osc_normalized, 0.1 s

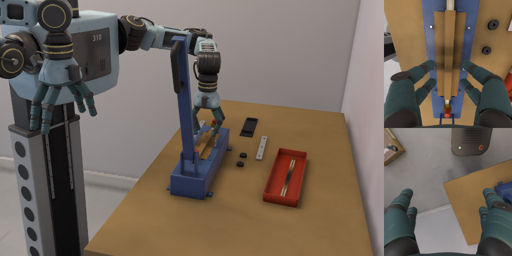R 329 -261 305, 0 0 -100, 0 100 0, 112, tips 19 -66 131, 19 66 131, -19 66 131, -19 -66 131. L 382 245 123, 0 0 -100, 94 35 0, 43, tips 18 30 133, 19 -29 132, -19 -29 133, -19 30 132. Base. Camera 1034 -813 640, -51 77 -38, 82 57 3

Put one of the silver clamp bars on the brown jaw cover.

[0.000, 0.000, 0.000, 0.000, 0.000, 0.000, -1.00, 0.000, 0.000, 0.000, 0.000, 0.000, 0.000, 0.000, 0.000, 0.000, 0.000, 0.000, 0.000, 0.000, 0.000, 0.000, 0.000, 0.000, 0.000, -0.83, 0.000, 0.071, -0.016, 0.000, -0.039, -0.012, 0.000, -0.082, -0.018, 0.000, 0.042, -0.017, 0.000, 0.000, 0.000]
